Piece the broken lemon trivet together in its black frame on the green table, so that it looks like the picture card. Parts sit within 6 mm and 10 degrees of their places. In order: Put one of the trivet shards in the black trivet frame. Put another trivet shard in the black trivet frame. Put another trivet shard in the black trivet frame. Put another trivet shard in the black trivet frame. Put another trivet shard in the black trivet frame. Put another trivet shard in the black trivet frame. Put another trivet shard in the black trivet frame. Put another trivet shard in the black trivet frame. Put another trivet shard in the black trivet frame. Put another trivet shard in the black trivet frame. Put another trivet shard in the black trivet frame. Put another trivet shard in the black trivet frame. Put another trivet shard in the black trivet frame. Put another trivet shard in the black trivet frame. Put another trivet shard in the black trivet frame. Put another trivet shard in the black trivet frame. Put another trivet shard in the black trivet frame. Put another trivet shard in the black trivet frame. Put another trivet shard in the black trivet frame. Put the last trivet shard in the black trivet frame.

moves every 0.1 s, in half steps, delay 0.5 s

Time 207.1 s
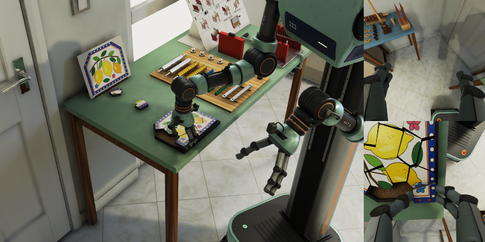C538 R501770563500600500578500438040t500472645i512529646m488528647e571705601 L547704459437570466459508591126t500575645i512426647m488426647e646706505

hold
R501496502
hold
hold
hold
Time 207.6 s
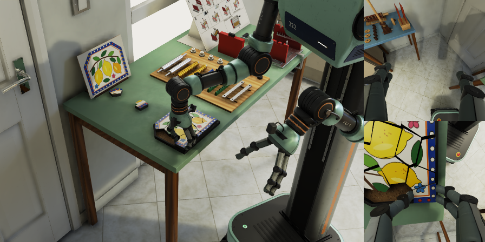C538 R500772563507600497578492438040t500472645i512529646m488528647e566705602 L547704459437570466459508591126t500575645i512426647m488426647e646706505

Rt500506499i500496499m500495499
Rt500501500i500499500m500499500
Rt500498500i500502500m500502500
Rt500497500i500503500m500503500
Rt500497500i500504500m500504500
hold
Rt500498500i500501500
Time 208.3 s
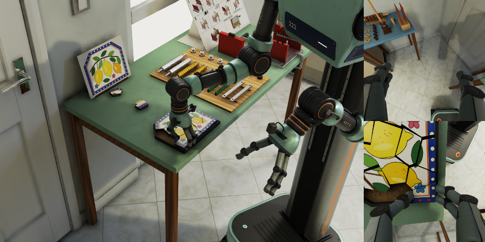C538 R500771563507600497578492438040t500471645i512529646m488529647e566705603 L547704459437570466459508591126t500575645i512426647m488426647e646706505

hold
hold
Rt500499500
hold
hold
R501482502500500504500t500492500i500508500m500508500
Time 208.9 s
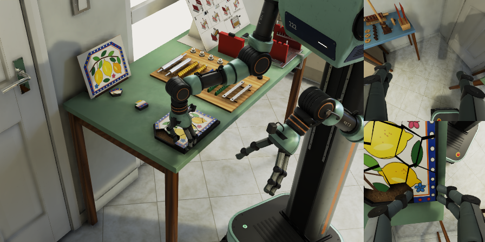C538 R500771563507600497578492438048t500467646i512533647m488533647e566705603 L547704459437570466459508591126t500575645i512426647m488426647e646706505

R496464509503500510500t500489500i500511500m500510500
R480460534506502510500t500491500
R464468562505502509500
R445482586502504503500i500502500
R434490602500506500500
R428494608500508500500
R430496607500508500500
R431496606498508501500
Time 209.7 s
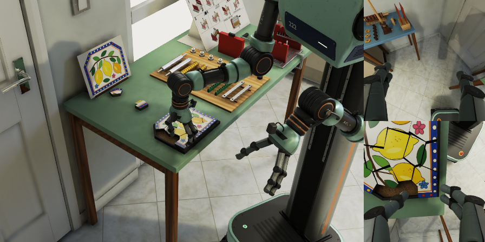C538 R499767565503600498578497438064t500459646i512540647m488540647e567705604 L547704459437570466459508591126t500575645i512426647m488426647e646706505

R435496604498506501500
R431496606501506502500
R435496601501506502500
R441498591500506500500
R451500576500506500500
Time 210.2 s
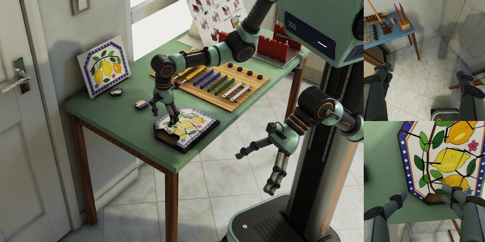C538 R481763592501600500574500433070t500456646i512543647m488543647e553701625 L547704459437570466459508591126t500575645i512426647m488426647e646706505

R469504550
R480506534
R494504513
hold
hold
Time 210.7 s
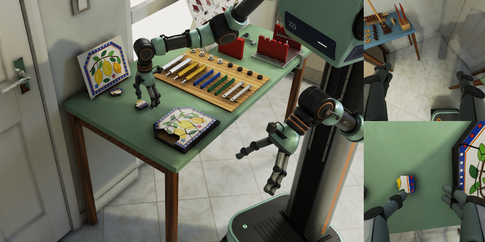C538 R463763619501600499570499429070t500456646i512543647m488543647e539691638 L547704459437570466459508591126t500575645i512426647m488426647e646706505

hold
hold
hold
hold
R503498498
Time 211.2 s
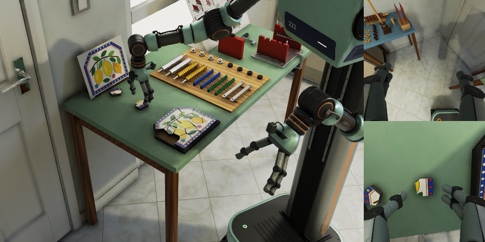C538 R457764627501600499569499428070t500456646i512543647m488543647e534688639 L547704459437570466459508591126t500575645i512426647m488426647e646706505

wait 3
R503510501501500502500t500505500i500495500m500495500
R503522501
R503528498i500495500m500495500
R502528499t500505500i500495500m500495500
R502524499t500505500i500495500m500495500
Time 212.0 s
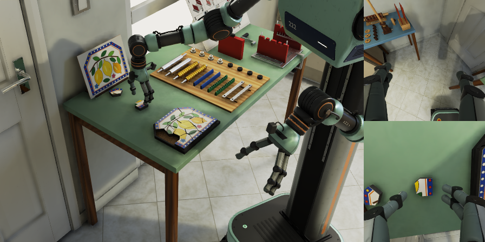C538 R457765627500600500569499428070t500456646i512543647m488543647e534688639 L547704459437570466459508591126t500575645i512426647m488426647e646706505

R502516499t500505500i500495500m500495500
R502508499t500505500i500495500m500495500
R503500501t500505500i500495500m500495500
Rt500505500i500495500m500495500
Rt500506500i500495500m500495500
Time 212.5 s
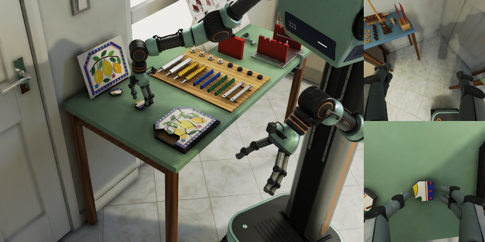C538 R458771627500600500569500428059t500461646i512538647m488538647e533689636 L547704459437570466459508591126t500575645i512426647m488426647e646706505

Rt500506500i500495500m500495500
Rt500503500i500495500m500495500
Rt500503499i500498499m500498499
Rt500507498i500495499m500495499
Rt500512497i500493498m500492498
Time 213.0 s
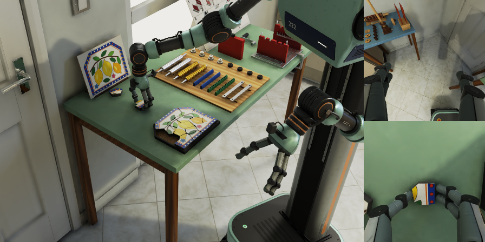C538 R458773627500600500569500428045t500469646i512531647m488530647e533689635 L547704459437570466459508591126t500575645i512426647m488426647e646706505

Rt500513496i500492498m500491498
R502494499i500491498m500490498
R503480498
R506462494500502500500
R519454473500506500500
R531456450500516500500
R542468432500544500500
R549482420500574500500
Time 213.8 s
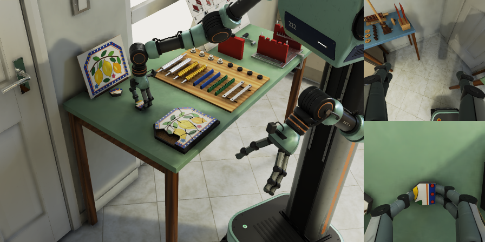C538 R458773627500600500569500428038t500473645i512528647m488528647e533689635 L547704459437570466459508591126t500575645i512426647m488426647e646706505

R555494407499584498500
R563496395499584498500
R563496393500580500500
R564498394500580500500
R558498403500582500500
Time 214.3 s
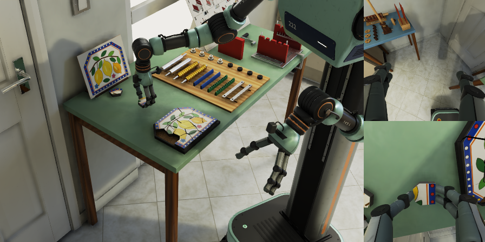C538 R463763618499600500557501418038t500473645i512528647m488528647e540692638 L547704459437570466459508591126t500575645i512426647m488426647e646706505

R555500411499582498500
R547502425499566498500
R537506440500546500500
R525510456498522501500
R518512471498506501500
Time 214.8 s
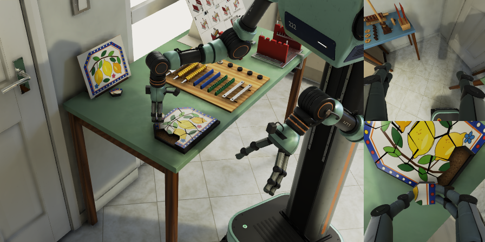C538 R479763591500600500484500401038t500473645i512528647m488528647e552701623 L547704459437570466459508591126t500575645i512426647m488426647e646706505

R511508487
R505502497500500500500
hold
hold
hold
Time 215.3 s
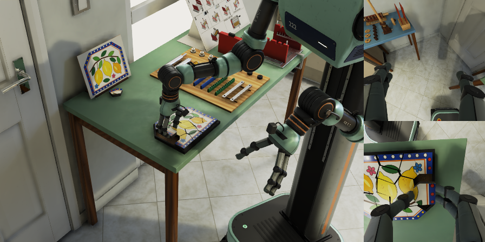C538 R489764573500600500439500421038t500473645i512528647m488528647e561705608 L547704459437570466459508591126t500575645i512426647m488426647e646706505

hold
hold
hold
R499498503
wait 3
R503500501
R504502502
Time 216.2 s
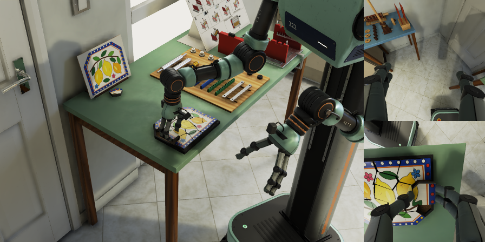C538 R491766570500600500438500422038t500473645i512528647m488528647e562705607 L547704459437570466459508591126t500575645i512426647m488426647e646706505

R504506502
R503508501
R503508501
R503504501
R505502504
R508502507
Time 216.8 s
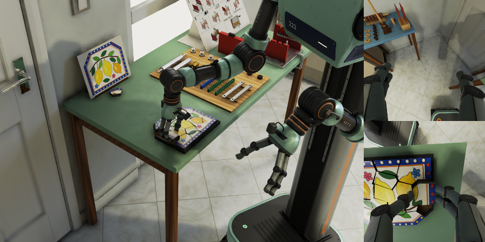C538 R491766571500600500438500422038t500473645i512528647m488528647e562705607 L547704459437570466459508591126t500575645i512426647m488426647e646706505

hold
R504500502502500499500
R500500500509500495500
R498502497515500489500
R497502495515500487500
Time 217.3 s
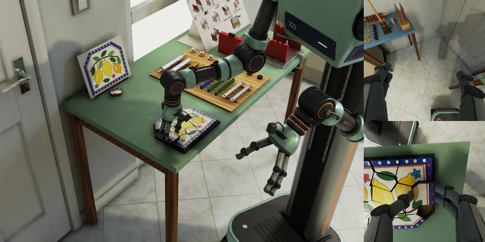C538 R491768571500600500438500422038t500473645i512528647m488528647e562705607 L547704459437570466459508591126t500575645i512426647m488426647e646706505

R498502497515500489500
R501500497509500492500
hold
hold
R501498502
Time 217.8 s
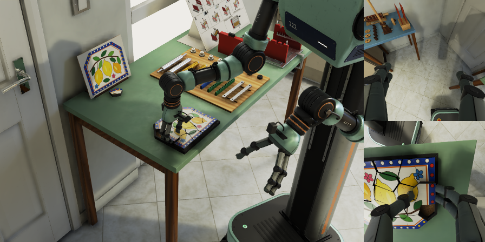C538 R492769571504600506438507422038t500473645i512528647m488528647e560704604 L547704459437570466459508591126t500575645i512426647m488426647e646706505

hold
R501498502
hold
hold
Rt500508498i500493498m500492498
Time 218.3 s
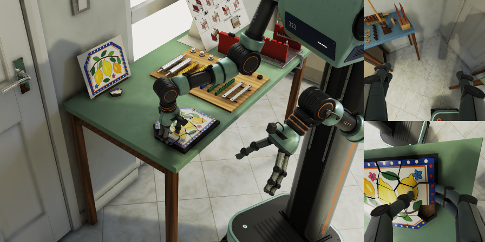C538 R492770571510599513439516423038t500473645i512528647m488528647e556702600 L547704459437570466459508591126t500575645i512426647m488426647e646706505

Rt500503499i500497499m500497499
Rt500499500i500501500m500501500
Rt500498500i500502500m500502500
Rt500497500i500504500m500504500
Rt500497500
Ri500502500
Rt500498500
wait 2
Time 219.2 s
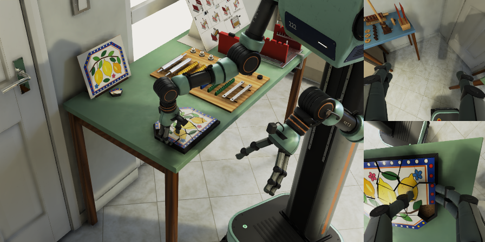C538 R492770571510599513439516423041t500471645i512529647m488529647e556702600 L547704459437570466459508591126t500575645i512426647m488426647e646706505

R502484503491500508500t500492500i500508500m500508500
R501468513483498514500t500487500i500513500m500513500
R497464548481498515500
R489470582485498511500
R482478609492496507500
R476484624
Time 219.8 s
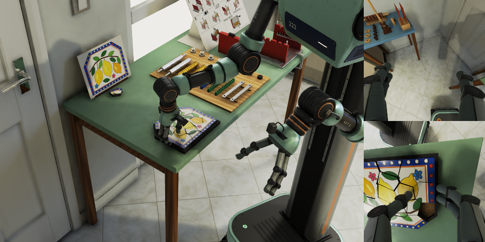C538 R492770571510599512439515422048t500467645i512532647m488532647e556702600 L547704459437570466459508591126t500575645i512426647m488426647e646706505

R475488629500496500500
R476488631501496497500
R478488632499496498500
R479488629500496500500
R478486627500496500500
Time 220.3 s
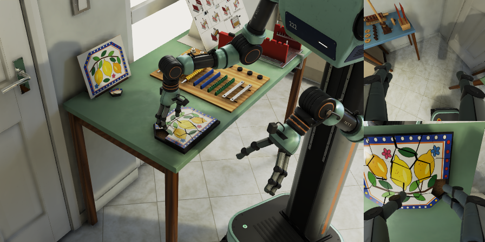C538 R488762589499600500440499420073t500455645i512545647m488545647e560704622 L547704459437570466459508591126t500575645i512426647m488426647e646706505

R478488623500496500500
R480490610501496502500
R484494594
R490500568500498500500
R495504540
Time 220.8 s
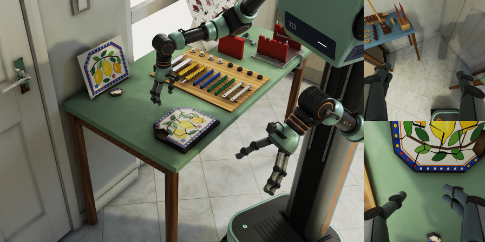C538 R481759624500600500443500418073t500454645i512545647m488545647e554691654 L547704459437570466459508591126t500575645i512426647m488426647e646706504

R499504519
hold
hold
hold
hold
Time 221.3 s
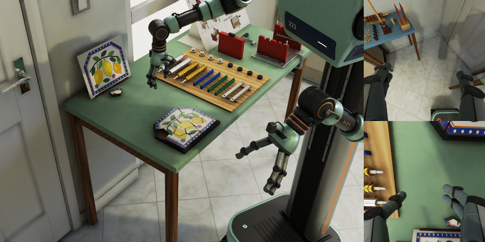C538 R476759649500600500445500416073t500454645i512545647m488545647e550676669 L547704459437570466459508591126t500575645i512426647m488426647e646706505

hold
R503498498
hold
R503496498
R503496498
hold
B500499501
B502492510
B507478527
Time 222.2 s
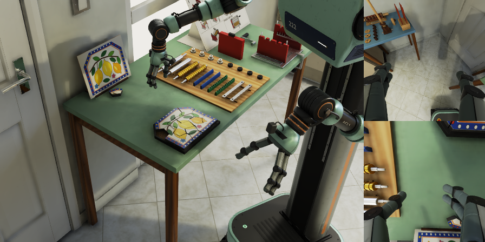C538 R476759650500600500445500416073t500454645i512545647m488545647e550676669 L547704459437570466459508591126t500575645i512426647m488426647e645706505

B513464545
B516456556
B517452561
B515456555
B513464546
B508479528
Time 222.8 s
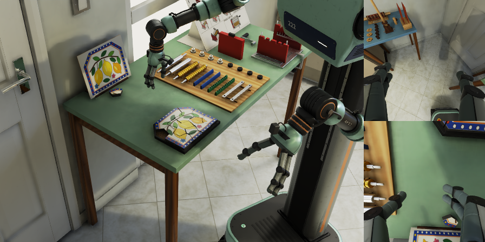C538 R472758647499600500448500414073t500454645i512545647m488545647e543676670 L550704458438570464456507590126t500575645i512426647m488426647e645706509

hold
hold
hold
hold
hold
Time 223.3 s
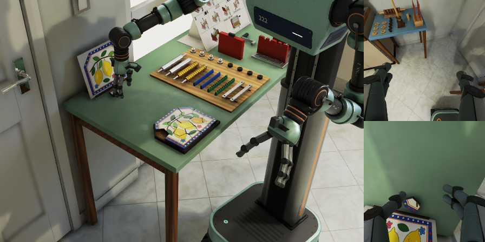C538 R440760634500600500465500406073t500454645i512545647m488545647e506676668 L551704463447570453440508580126t500575645i512426647m488426647e638706529

hold
hold
hold
hold
hold
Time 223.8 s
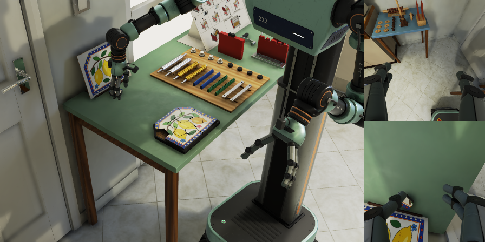C538 R438758629499600500468500405073t500454645i512545647m488545647e503676667 L555704462448570451438507578126t500575645i512426647m488426647e638706531

hold
hold
hold
hold
hold
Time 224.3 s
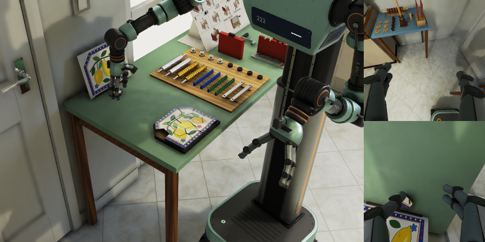C538 R437759629500600500468500405073t500454645i512545647m488545647e503676667 L553704462448570451438508578126t500575645i512426647m488426647e637706531

R497498515
R491502533
R483506551
R476508562500502500500
R476510567
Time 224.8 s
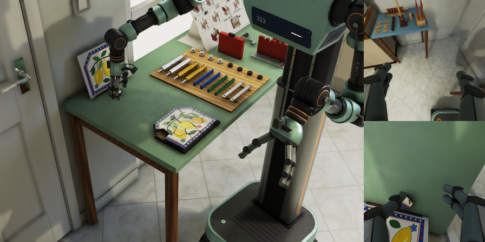C538 R437759629500600500468500405073t500454645i512545647m488545647e503676667 L553704463448570451438508578126t500575645i512426647m488426647e637706531

R477510561
R485510546
R492510530
R498506513
hold
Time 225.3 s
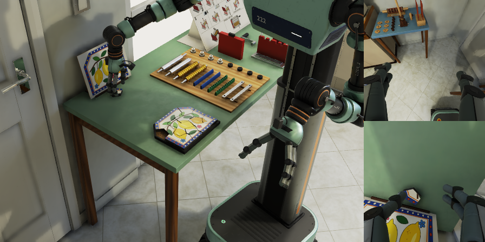C538 R433761639500600500468500405073t500454645i512545647m488545647e501673668 L553704463448570451438508578126t500575645i512426647m488426647e637706531

hold
R503498501
hold
hold
hold
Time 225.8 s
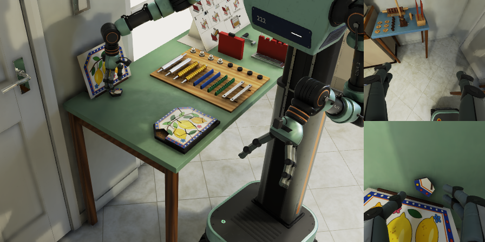C538 R429764650500600500467500405073t500454645i512545647m488545647e500673667 L553704463448570451438508578126t500575645i512426647m488426647e637706531

hold
R502510499t500504500i500496500m500496500
R502524499500502500500t500505500i500495500m500495500
R502530499t500505500i500495500
R500528500501500502500t500505500i500495500m500495500
R503524501t500505500i500495500m500495500
R504518500t500505500i500495500m500495500
Rt500505500i500495500m500495500
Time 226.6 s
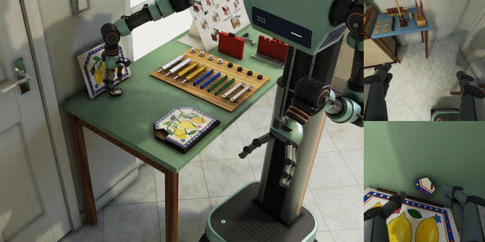C538 R429765650500600500467500405072t500455645i512544647m488545647e500674666 L553704463448570451438508578126t500575645i512426647m488426647e637706531

R502500499t500505500i500495500m500495500
Rt500505500i500495500m500495500
Rt500505500i500495500m500495500
Rt500505500i500495500m500494500
R503496501t500505500i500495500m500494500
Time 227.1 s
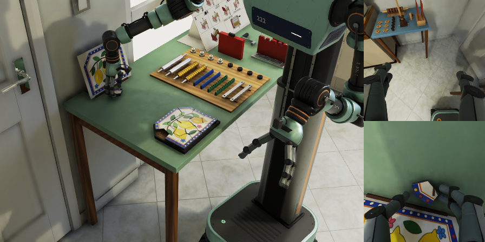C538 R428773650500600500467500406057t500463645i512537647m488537647e499679660 L553704463448570451438508578126t500575645i512426647m488426647e637706531

Rt500501500i500495500m500498500
Ri500495500m500499500
Rt500504499i500498500m500496499
Rt500509498i500496499m500493498
Rt500513497i500494498m500490498
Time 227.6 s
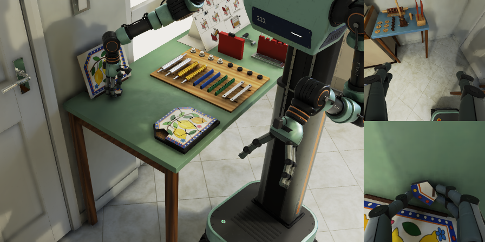C538 R428773650500600500467500406044t500469646i512530647m488531647e499679659 L553704463448570451438508578126t500575645i512426647m488426647e637706531

Rt500509497i500495498m500493498
Rt500508498
hold
Rt500509498i500494499
R500496500t500510498m500492499
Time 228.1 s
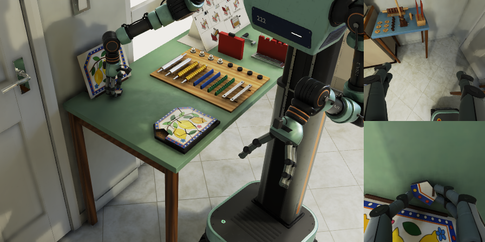C538 R428773650500600500467500406041t500470646i512527647m488529647e499679660 L553704463448570451438508578126t500575645i512426647m488426647e637706531

Rt500511497i500493498m500491498
Ri500492498m500490498
hold
hold
R503476498t500507498i500495499m500493498
R508456493
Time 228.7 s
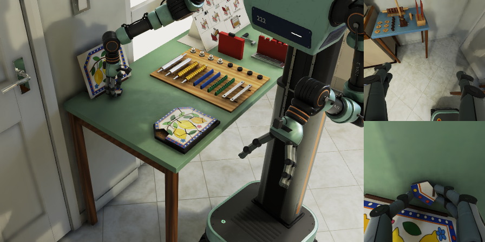C538 R428773650500600500467500406040t500471645i512527646m488529647e499679659 L553704463448570451438508578126t500575645i512426647m488426647e637706531

R521448472500492500500
R543456446499478498500t500509498i500494499m500492499
R556470424499448498500t500511498i500493499
R563484413499420498500t500512497i500492498m500491498
R571494402499412498500m500490498
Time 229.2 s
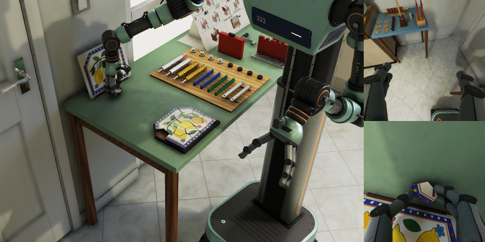C538 R428770650499600500467500406040t500471645i512527646m488529647e499678661 L553704463448570451438508578126t500575645i512426647m488426647e637706531

R579498393500412500500t500511497
R580498390498416501500
R582496389497416499500
R581496387499418498500
R578496391500418500500
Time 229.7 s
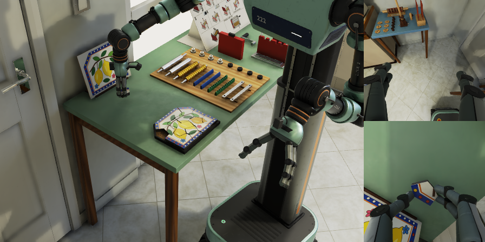C538 R441763632500600500511500401039t500472645i512527647m488529647e504675669 L554704463448570451438508578126t500575645i512426647m488426647e637706531

R576498395500414500500
R569498403500414500500
R563500416500426500500
R549504436500448500500
R537508451500470500500
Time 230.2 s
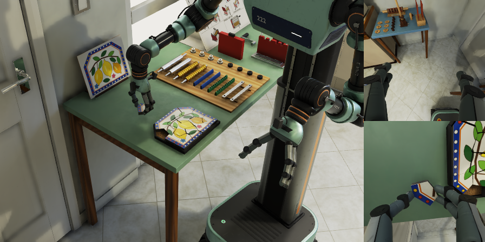C538 R462763603500600500578500438039t500472645i512527646m488529647e517690660 L554704463448570451438508578126t500575645i512426647m488426647e637706531

R524512470500490500500
R513508486
R504502495
hold
hold
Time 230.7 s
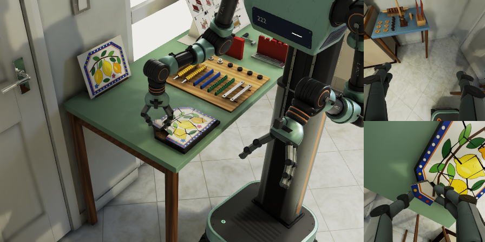C538 R478763580500600500600500496039t500472645i512527646m488529647e534704637 L554704462448570451438508578126t500575645i512426647m488426647e637706531

hold
hold
hold
R502500503
hold
hold
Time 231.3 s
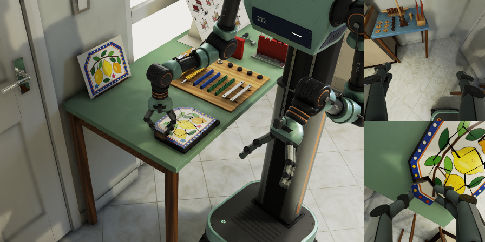C538 R480765577500600500600500498039t500472645i512527646m488529647e538706632 L554704462448570451438508578126t500575645i512426647m488426647e637706531

R501498502
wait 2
R503502501
R505506502
R505510502
R501508502498498501500
R501506502
R501506502
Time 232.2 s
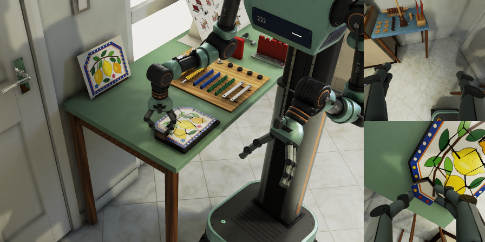C538 R480765577500600500600500498039t500472645i512527646m488529647e538706632 L554704462448570451438508578126t500575645i512426647m488426647e637706531

R504504502
R506500503
hold
R503500501
R498502501500500491500
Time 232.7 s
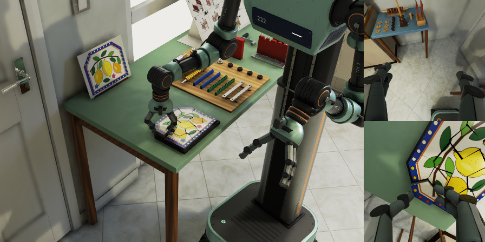C538 R481768578500600500600500499039t500472645i512527646m488529647e538706632 L554704462448570451438508578126t500575645i512426647m488426647e637706531

R497504502498500480500
R495504503497500479500
R497502502496500481500
R499500503499500489500
hold
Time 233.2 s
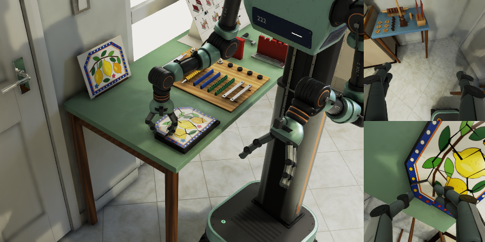C538 R481769578500600499600500499039t500472645i512527646m488529647e539706633 L554704462448570451438508578126t500575645i512426647m488426647e637706531

hold
hold
hold
hold
Rt500506499i500496499m500495499
